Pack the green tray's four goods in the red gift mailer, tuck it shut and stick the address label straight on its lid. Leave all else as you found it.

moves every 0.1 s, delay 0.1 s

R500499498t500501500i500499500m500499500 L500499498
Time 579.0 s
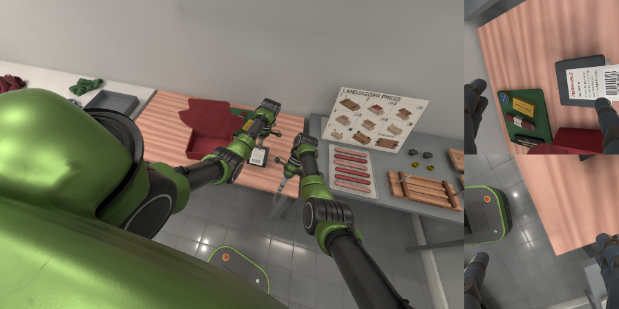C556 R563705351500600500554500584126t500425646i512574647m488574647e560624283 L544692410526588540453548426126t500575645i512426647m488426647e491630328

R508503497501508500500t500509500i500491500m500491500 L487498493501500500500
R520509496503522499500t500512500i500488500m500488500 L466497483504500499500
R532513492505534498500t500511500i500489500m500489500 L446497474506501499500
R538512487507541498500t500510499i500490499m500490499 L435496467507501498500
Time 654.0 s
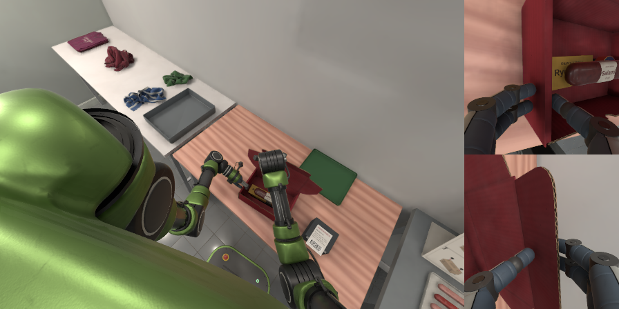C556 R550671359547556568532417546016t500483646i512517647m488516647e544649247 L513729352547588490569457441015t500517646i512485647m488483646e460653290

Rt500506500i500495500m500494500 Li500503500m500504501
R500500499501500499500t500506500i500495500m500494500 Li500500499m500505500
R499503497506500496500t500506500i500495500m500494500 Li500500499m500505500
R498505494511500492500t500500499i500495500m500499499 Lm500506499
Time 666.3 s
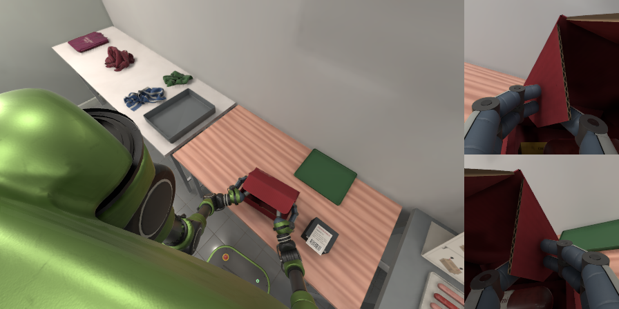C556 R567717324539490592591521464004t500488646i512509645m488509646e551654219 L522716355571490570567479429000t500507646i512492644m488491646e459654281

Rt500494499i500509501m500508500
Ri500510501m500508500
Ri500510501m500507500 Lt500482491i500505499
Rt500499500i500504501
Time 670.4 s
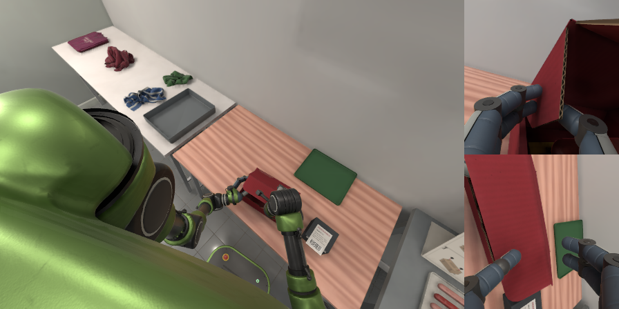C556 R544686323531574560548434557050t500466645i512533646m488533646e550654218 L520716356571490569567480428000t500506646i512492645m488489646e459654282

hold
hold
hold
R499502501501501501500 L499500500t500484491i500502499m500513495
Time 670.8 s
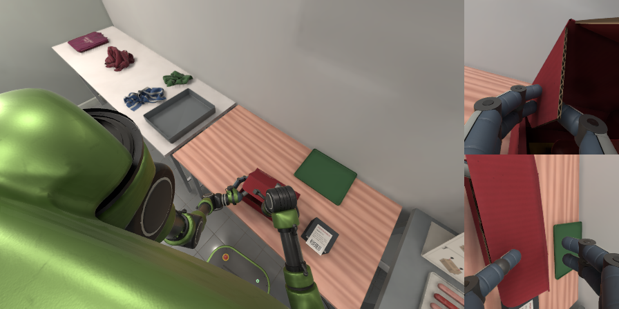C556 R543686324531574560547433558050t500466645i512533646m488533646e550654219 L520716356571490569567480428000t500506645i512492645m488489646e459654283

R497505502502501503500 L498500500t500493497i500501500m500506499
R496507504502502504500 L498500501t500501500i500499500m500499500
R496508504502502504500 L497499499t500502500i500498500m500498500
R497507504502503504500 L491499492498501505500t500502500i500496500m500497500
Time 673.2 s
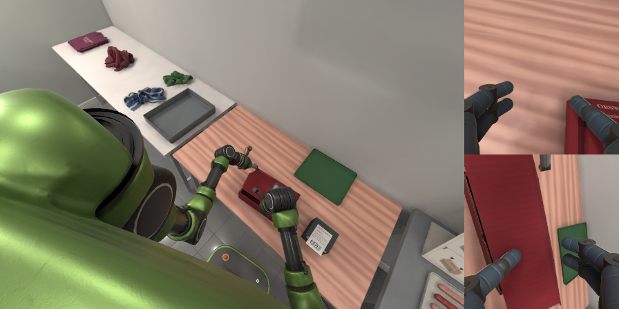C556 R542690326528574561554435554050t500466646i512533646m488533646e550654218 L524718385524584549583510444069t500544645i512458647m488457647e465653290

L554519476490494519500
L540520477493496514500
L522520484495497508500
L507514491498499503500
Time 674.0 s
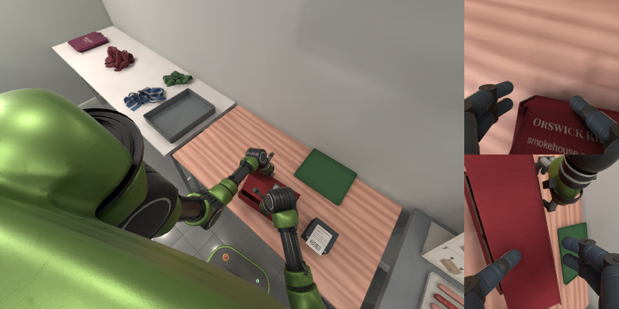C556 R542690326528574561554435554050t500466646i512533646m488533646e550654218 L540727378502592540583521448069t500544645i512458647m488457647e474650298

R501505502498500502500
R502509504496500503500
R503514507494500504500
R504515507493499505500
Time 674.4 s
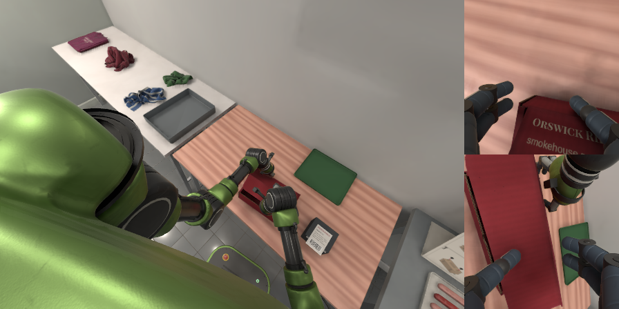C556 R542691327527575560555437555050t500466646i512533646m488533646e550654220 L540727378502592540583521448069t500543645i512458647m488457647e474650298

R504517507493499505500t500499500 Lt500501500
R504520505494499505500
R502522503495499504500
R501524501496499504500
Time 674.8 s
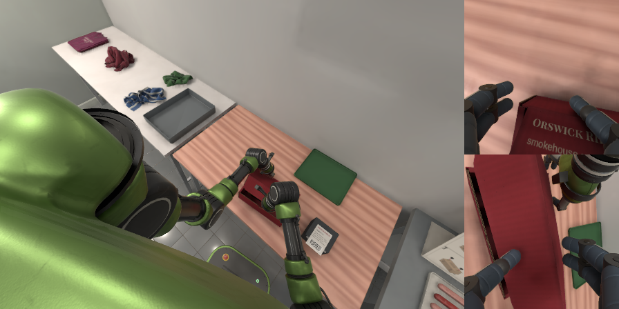C556 R543698329522582553558445560050t500466645i512533646m488533646e549654225 L540727378502592540583521448069t500544645i512458647m488457647e474650298

R501524500496499503500 Lt500502501
R501525501497499502500
R501525500
R500524499t500501500 Lt500501500
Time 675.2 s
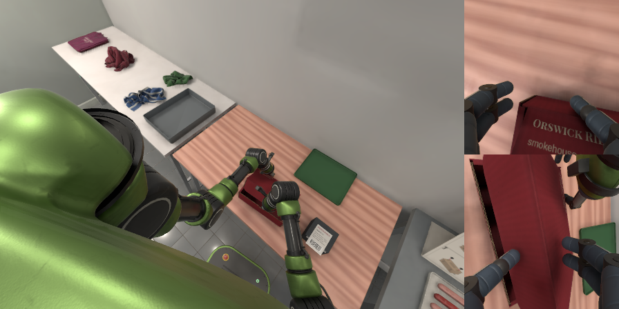C556 R543706330518585550559450564051t500465645i512533646m488533646e549654227 L540727378502592540583521448070t500544646i512458647m488457647e475650298

R500517499
hold
R500503500
Rt500502500 Lt500501499
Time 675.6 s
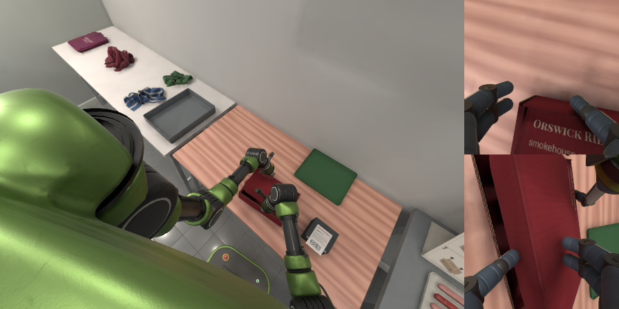C556 R543711329518585549559451564051t500465645i512533646m488533646e549654227 L540727378502592540583521448069t500544646i512458647m488457647e475650298

hold
hold
R499507498502500499500
R497513495503500498500t500497501i500505500m500505500
R495518492505500497500t500496501
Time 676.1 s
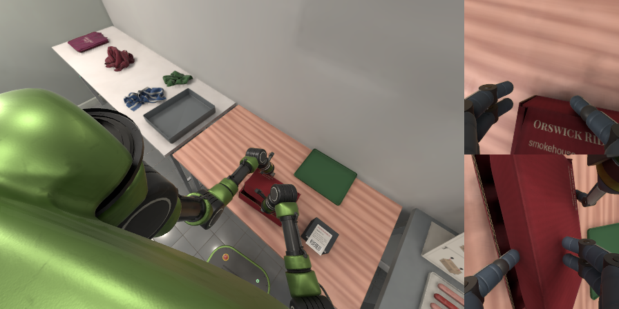C556 R543712329518585550559450564051t500465645i512533646m488533646e549654226 L540727378502592540583521448069t500544645i512458647m488457647e475650298

R493518490505500497500
R489514489499499501500t500498500
R487510490492498506500t500499500
R487509491487497510500 Lt500501501
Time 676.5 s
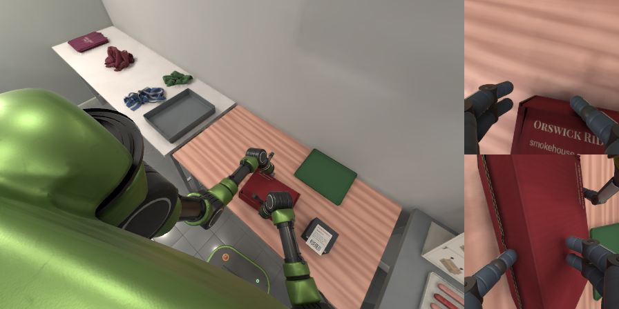C556 R540717326519583552558448563060t500461646i512537646m488538646e549654223 L540727378502592540583521448069t500544645i512458647m488457647e474650298

R490512491486497511500
R493516492489498508500
R496518493493499505500t500500499 Lt500499500
R497517495m500497500
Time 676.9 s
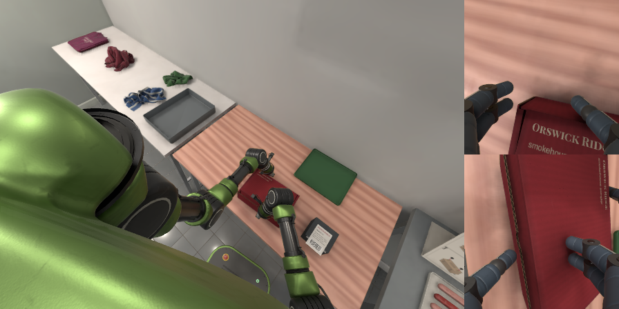C556 R537721323509591540561463571061t500460646i512537646m488540646e549653228 L540727378502592540583521448070t500545646i512458647m488457647e474650297

R498516496498500502500
R499514497499500501500m500496500
R500512498
R500508499
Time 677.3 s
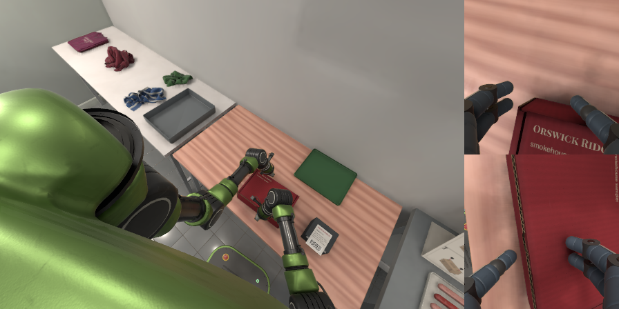C556 R536727322507592538561466572061t500460645i512537646m488540646e549653229 L540727378502592540583521448070t500544646i512458647m488457647e474650298

Rm500496501
hold
R500504499m500495501
Rm500494501
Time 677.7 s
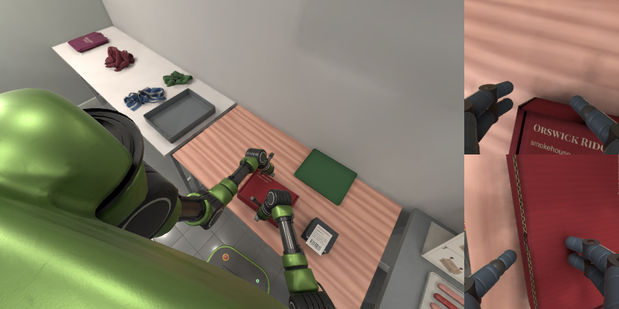C556 R537727323508592538561465571061t500460645i512537646m488540646e549653229 L540727378502592540583521448070t500544646i512458647m488457647e475650298

hold
R501496498 L500491499
R502483496499500501500m500493501 L499477499499500500500
R510477486502501497500t500508500i500492500m500490500 L495467495495500501500t500492500i500508500m500508500
R523482471507502492500t500512500i500488500m500487499 L487464489489501501500t500488500i500512500m500512500
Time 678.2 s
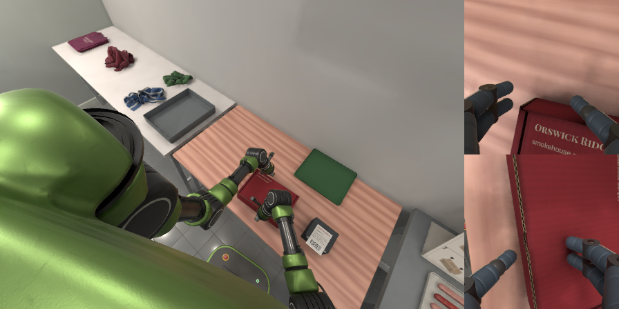C556 R537726322508592538561465571060t500460645i512537646m488537647e549653228 L540725378502592540583521448070t500544646i512458647m488457647e474650297

R534493454511504487500t500512500i500488500m500487499 L480470483482502501500t500488500i500512500m500512500
R542501445513505484500t500511500i500489500m500495500 L476476479478502501500t500488500i500512500m500512500
R544503443514505483500t500504500i500495500m500496500 L475482479476503502500t500488500i500512500m500512500
R545505443513505482500t500504500i500496500m500497500 L475485479475503502500t500487500i500513500m500513500
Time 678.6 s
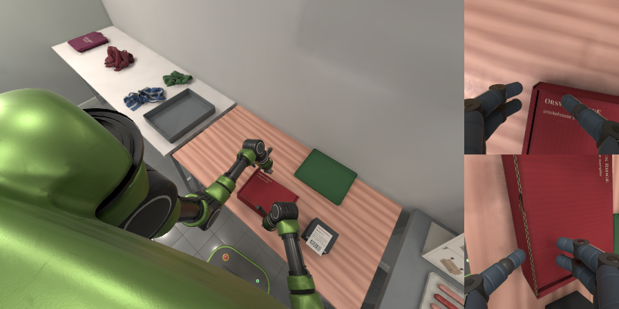C556 R546722311519587546558452566034t500473645i512525647m488524646e550654211 L535715373502597525582513444044t500531646i512470647m488470647e472650297

R544505444513505482500 L478489483479502502500t500496499i500503499m500503499
R543505443513505482500t500506499i500495499m500495499 Lt500491497i500507498m500507498
R543506443514505482500t500501500i500499500m500499500 Lt500497499i500502499m500502499
R543506442514505482500t500505499i500496499m500496499 L498498497t500492498i500507499m500506499
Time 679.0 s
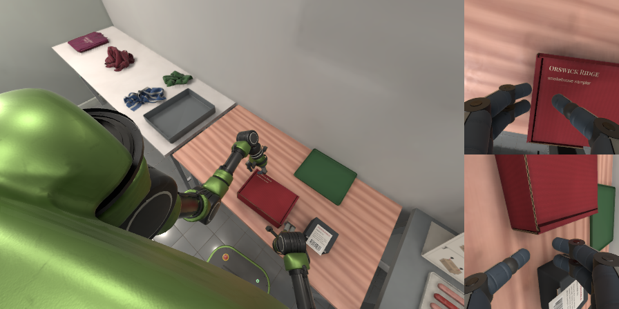C556 R563724291540572557549431553024t500479645i512520646m488520646e551648182 L528711367500600501580500440020t500518644i512481646m488481646e472649301

R543507441514505482500t500499501i500501501m500501501 L499499498499501500500t500489496i500509497m500509497
R542507441513505482500 Lt500501501i500499501m500499501
R534506451511504485500 Lt500498500i500502500m500502500
R520504468507503490500i500501500 L500500500500500500500t500507503i500496502m500496502
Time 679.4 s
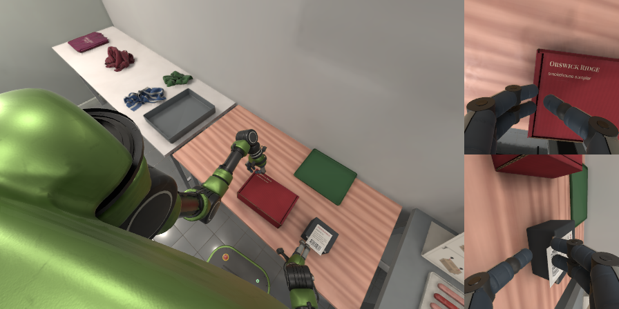C556 R577726273556553564537415539024t500479645i512520647m488520647e545640167 L527711367500600500580500440010t500513643i512486645m488485645e472649303

Rt500499500m500501500
hold
hold
hold
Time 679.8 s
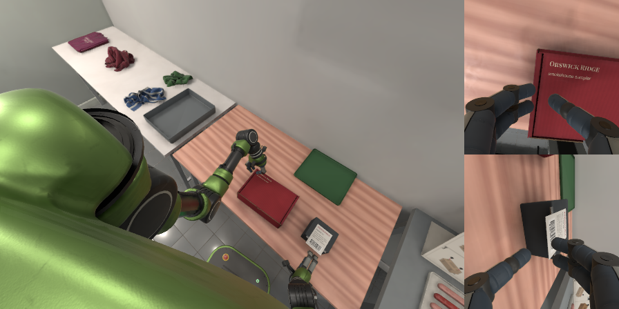C556 R581726267560547565532412534026t500478646i512521647m488521647e544639164 L528711367500600500580500440016t500517645i512484646m488483646e472649303

R509504509
R517507518
R522507524 L499499499
R520506523t500504500i500495500m500496500
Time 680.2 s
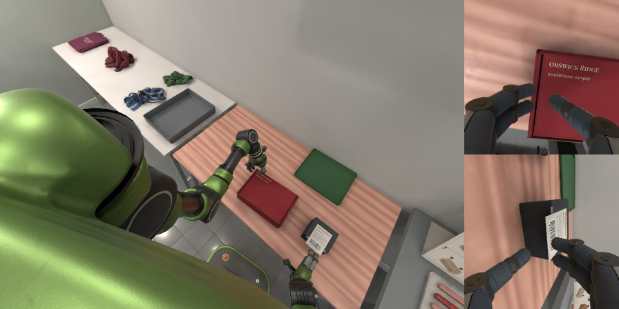C556 R583727270560547565532411534026t500478645i512521647m488521647e540640167 L528711367500600500580500440017t500518645i512484646m488483646e472649303

R517503519t500505500m500495500
R515502516t500505500i500495500m500495500
R510500509t500505500i500495500m500495500
Rt500505500i500495500m500495500
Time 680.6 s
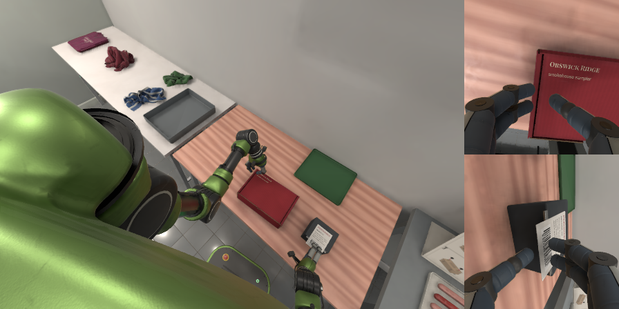C556 R590729277560547565532412534016t500483645i512516647m488516647e535645177 L528711367500600500580500440017t500518645i512484646m488483646e472649302

Rt500505500i500495500m500495500
R500499500t500505500i500494500m500494500
Rt500505500i500494500m500494500
Rt500505500i500494500m500494500
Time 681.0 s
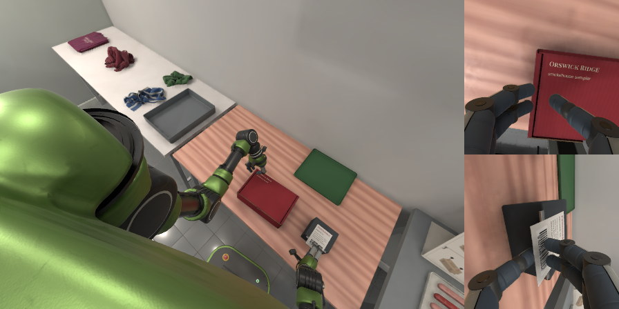C556 R591729278560547565532412534004t500489646i512510647m488510647e535645177 L528711367500600500580500440017t500518645i512484646m488483646e472649302

Rt500505500m500495500
Rt500503498i500497498m500497498
R500496500t500507496i500494496m500495496
R499489500t500510494i500491495m500492495
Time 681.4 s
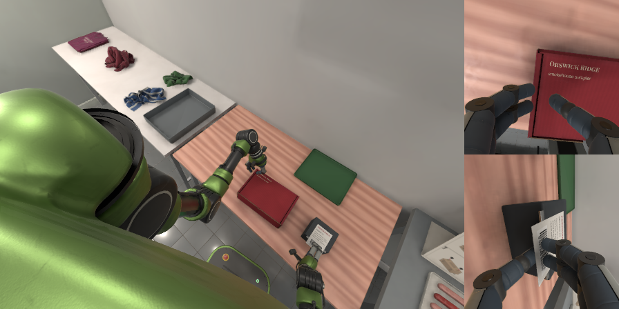C556 R591729278560547565532412534000t500491646i512508647m488508647e535645177 L528711367500600500580500440017t500518645i512484646m488483646e472649302

R498478497
R495468495t500508496m500492497
R491457490499500500500t500507497
R487447488
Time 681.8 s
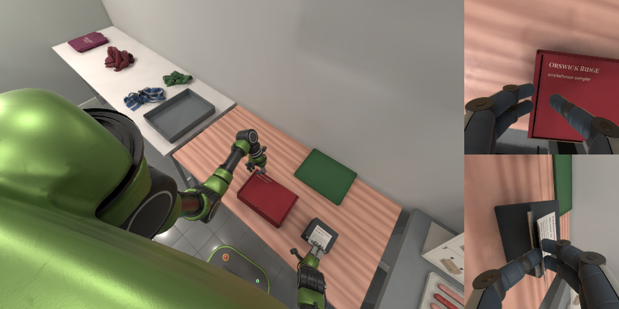C556 R590722277560547565532412534000t500494643i512506646m488507646e534643173 L527711367500600500580500440017t500518645i512484646m488483646e472649302

R481448496
R475458515501499500500
R470472535501498501500
R466484549501497501500
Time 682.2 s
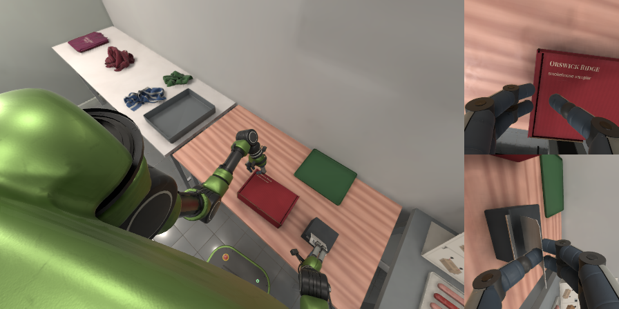C556 R584707278560547565532412535000t500494644i512506646m488507646e543641167 L528711367500600500580500440017t500518645i512484646m488483646e472649303

R463491555
R461495557500497500500
R459496556
R458497555500497500500
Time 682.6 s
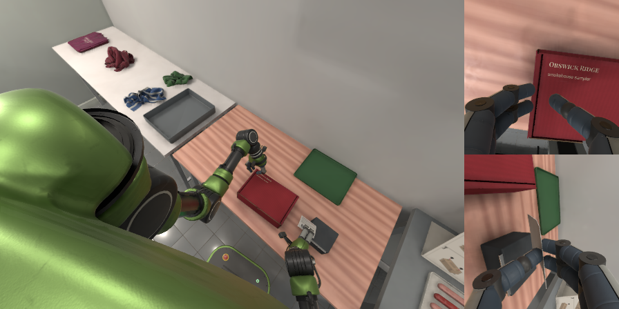C556 R574704293558547567532412535000t500494644i512506646m488507646e552646177 L527711367500600500580500440017t500518645i512484646m488483646e472649302

R458497554
R458498554500498500500
R458498554
R457499554500498500500
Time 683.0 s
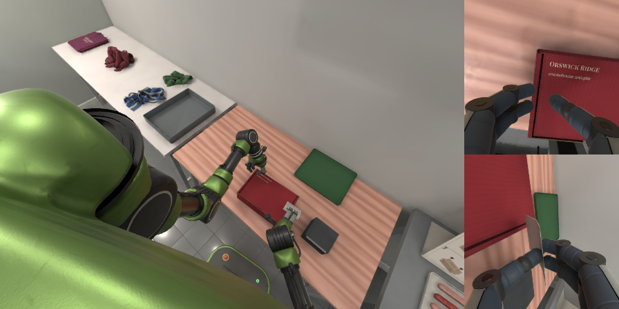C556 R559703313556547568530412536000t500494644i512506646m488507646e554653201 L528711367500600500580500440017t500518645i512484646m488483646e472649302

R457498553
R456497553500498500500
R464497543
R476497527
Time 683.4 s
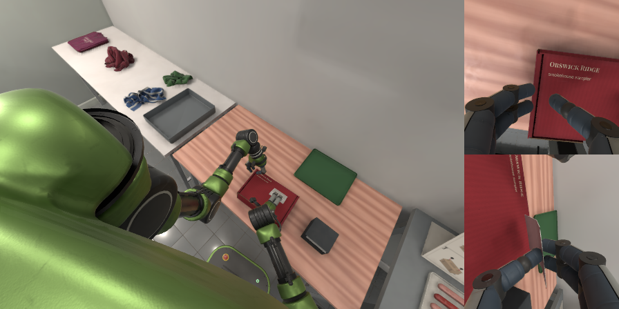C556 R545703330555547569530412536000t500494644i512506646m488507646e548654220 L528711367500600500580500440017t500518645i512484646m488483646e472649302

hold
R497499502
hold
Rt500505498i500492496m500492496
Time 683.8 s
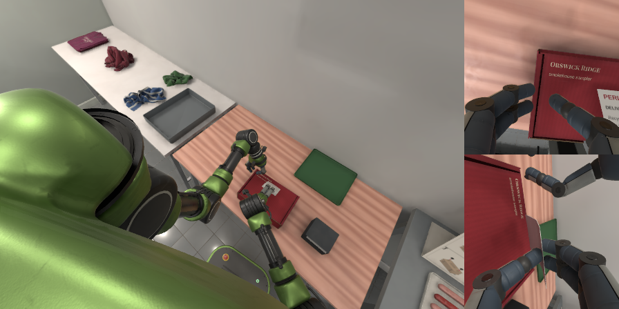C556 R541702335555547569530412537000t500494644i512506646m488507646e547654223 L528711367500600500580500440017t500518645i512484646m488483646e472649302

hold
hold
R501507499
R501515499
